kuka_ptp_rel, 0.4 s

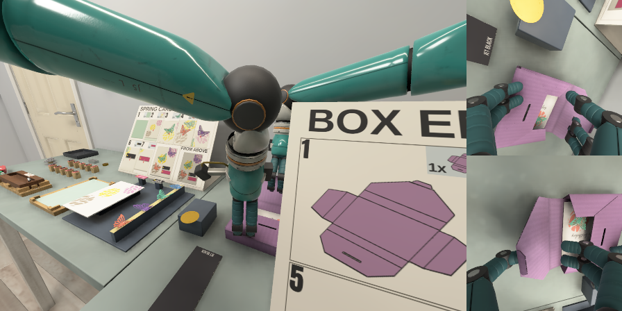R joints 87 41 -77 59 98 -84 -116, 562 -166 48, -16 10 -98, -86 47 19, 46, tips 0 -32 130, 12 31 130, -12 31 131. L joints 98 25 -91 97 -120 71 91, 481 -60 54, 42 -6 -91, 90 -15 42, 65, tips 0 42 141, 12 -40 142, -12 -40 142. Torso joints 468. Base. Camera 200 -9 262, 95 -9 -30, -10 -100 0

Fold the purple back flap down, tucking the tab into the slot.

R: PTP_REL {A1 0.28, A2 0.86, A3 0.64, A4 1.75, A5 0.59, A6 -0.79, A7 1.03}
R: GRIP(45.2)
L: GRIP(69.5)
L: SET_index({index_x 0.0, index_y -0.9, index_z -0.5})
